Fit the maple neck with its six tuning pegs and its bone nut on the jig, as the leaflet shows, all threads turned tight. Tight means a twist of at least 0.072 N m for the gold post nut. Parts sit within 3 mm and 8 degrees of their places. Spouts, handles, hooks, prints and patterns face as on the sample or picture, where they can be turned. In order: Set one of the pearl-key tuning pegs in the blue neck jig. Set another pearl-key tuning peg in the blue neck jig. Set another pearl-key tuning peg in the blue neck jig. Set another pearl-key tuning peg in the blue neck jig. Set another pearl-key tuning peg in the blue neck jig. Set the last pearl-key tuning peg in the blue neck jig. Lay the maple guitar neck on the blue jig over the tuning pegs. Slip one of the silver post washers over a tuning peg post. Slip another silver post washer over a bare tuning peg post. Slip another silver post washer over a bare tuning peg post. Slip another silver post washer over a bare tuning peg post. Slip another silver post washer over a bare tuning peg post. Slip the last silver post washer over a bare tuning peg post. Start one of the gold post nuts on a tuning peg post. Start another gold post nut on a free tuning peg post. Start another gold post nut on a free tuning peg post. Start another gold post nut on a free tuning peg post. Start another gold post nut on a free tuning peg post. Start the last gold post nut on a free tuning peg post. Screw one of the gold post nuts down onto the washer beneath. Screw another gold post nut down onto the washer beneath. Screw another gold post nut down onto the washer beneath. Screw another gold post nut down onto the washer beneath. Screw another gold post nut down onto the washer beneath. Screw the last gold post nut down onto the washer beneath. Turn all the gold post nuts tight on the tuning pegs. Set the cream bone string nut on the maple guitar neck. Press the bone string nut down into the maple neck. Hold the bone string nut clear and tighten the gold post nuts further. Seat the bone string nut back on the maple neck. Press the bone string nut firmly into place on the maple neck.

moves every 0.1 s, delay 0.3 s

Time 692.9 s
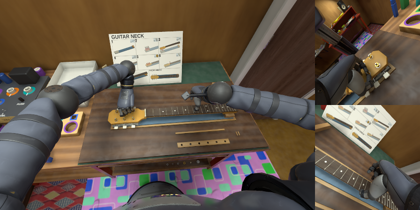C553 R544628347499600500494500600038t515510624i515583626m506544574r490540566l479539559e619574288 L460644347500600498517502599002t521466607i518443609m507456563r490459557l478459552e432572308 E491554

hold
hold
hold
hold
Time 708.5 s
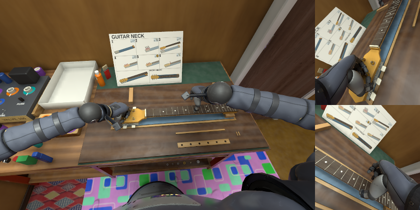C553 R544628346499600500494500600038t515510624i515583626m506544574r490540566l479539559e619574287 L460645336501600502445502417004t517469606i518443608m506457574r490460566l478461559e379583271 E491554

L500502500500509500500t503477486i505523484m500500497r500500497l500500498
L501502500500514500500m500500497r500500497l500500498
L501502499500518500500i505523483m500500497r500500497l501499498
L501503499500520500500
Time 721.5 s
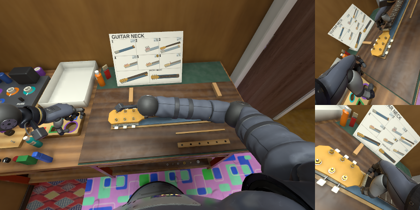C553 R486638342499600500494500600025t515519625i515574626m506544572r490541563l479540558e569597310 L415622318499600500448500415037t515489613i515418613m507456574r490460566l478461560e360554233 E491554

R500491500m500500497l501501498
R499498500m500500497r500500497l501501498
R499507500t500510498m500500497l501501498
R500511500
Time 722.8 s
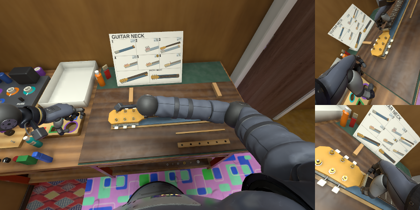C553 R486638342499600500494500600024t515519624i515573626m507545562r490542556l478542551e569597310 L415622318499600500448500415037t515489613i515418613m507456574r490460566l478461560e360554233 E491554

hold
R500503499
hold
hold
hold
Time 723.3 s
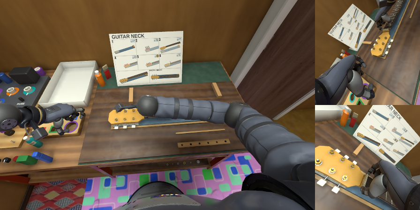C553 R486638342499600500494500600024t515520624i515573626m507545562r490542556l478542551e569597310 L415622318499600500448500415037t515489613i515418613m507456574r490460566l478461560e360554233 E491554

Rt500505499i500494499
Rt500499500i500499500
Rt500498500i500501500
Rt500497500i500502500
Rt500496500i500503500
Rt500493500i500508499m500499503r500499502l500499501
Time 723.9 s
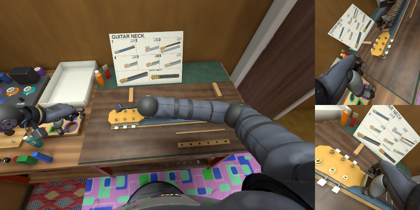C553 R486639342499600500493500600026t515518624i515575626m507545562r490542556l478542551e569597310 L415622318499600500448500415037t515489613i515418613m507456574r490460566l478461560e360554233 E491554

Rt500495500i500508499m500499507r500499504l501498505
Ri500504499m500498507l500499504
Rm500500506r500499506l501498504
Ri500499500m500500505r500499505l500499504
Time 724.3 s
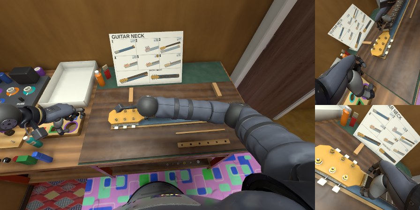C553 R486639342500600500494500600035t514512624i515582625m507544566r490542558l478541552e569597310 L415622318499600500448500415037t515489613i515418613m507456574r490460566l478461560e360554233 E491554

Rr500499505l501499504
Rr500500502l500500502
Rm500500501r500500501l500500501
R500500500l500500501
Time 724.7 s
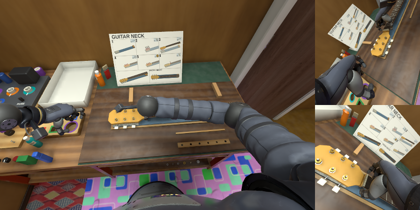C553 R486639342499600500494500600036t515512624i515582625m507543573r490540565l479539558e569597310 L415622318499600500448500415037t515489613i515418613m507456574r490460566l478461560e360554233 E491554

hold
hold
Ri500499500
hold
hold
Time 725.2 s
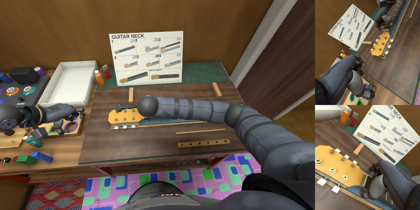C553 R486638342499600500494500600036t515511624i515582625m507543574r490540566l478539560e569597310 L415622318499600500448500415037t515489613i515418613m507456574r490460566l478461560e360554233 E491554

R500495500e500495504
R500489500
R500486501
R500487500
R500492500
hold
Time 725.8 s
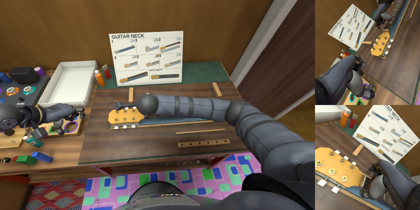C553 R486634342499600500494500600036t515511624i515582625m507543574r490540566l478539560e569595312 L415622318499600500448500415037t515489613i515418613m507456574r490460566l478461560e360554233 E491554

hold
hold
Rt505502501i500504500m500500501
Rt531519499i502517499m499503517r500499507l501500501
Rt551542486i505537491m497528545r498507532l500500514
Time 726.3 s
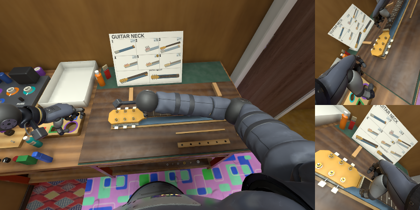C553 R486632342499600500494500600036t515511624i515582625m507543574r490540566l478539560e569594312 L415622318499600500448500415037t515489613i515418613m507456574r490460566l478461560e360554233 E491554

Rt548562468i507547481m497579544r494547553l492523540
Rt517568456i509541475m499599513r490591532l481564536
Rt491553463i507523482m501579481r493589501l480580508
Ri504510490r500554481l486555488
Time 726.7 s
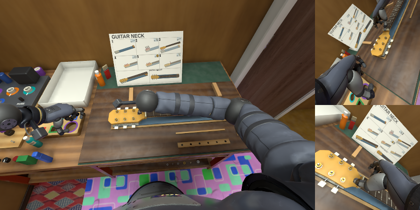C553 R486632342499600500494500600031t567550612i519619617m503574622r488549602l479540579e569594312 L415622318499600500448500415037t515489613i515418613m507456574r490460566l478461560e360554233 E491554

Rt491508496i500499501m500509491l497518490
Rt497493506i494477519m499482513r502496503l499502499
Rt494479513i491444529m499433520r503454518l502483511
Rt483466511i492421521m501402489r506413498l512441507
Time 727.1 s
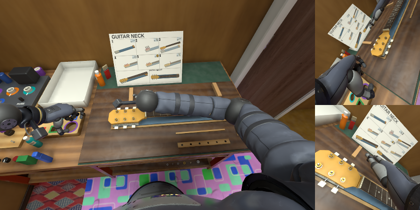C553 R486632342499600500494500600030t560602576i526641599m504651604r482639603l458617591e569594312 L415622318499600500448500415037t515489613i515418613m507456574r490460566l478461560e360554233 E491554

Rt470457501i497436507m503420454r506416459l518428481
Rt472464493i501463497r504452447l514447460
Ri501490498m500491476l510481466
Rt490490497i500496499m501499494
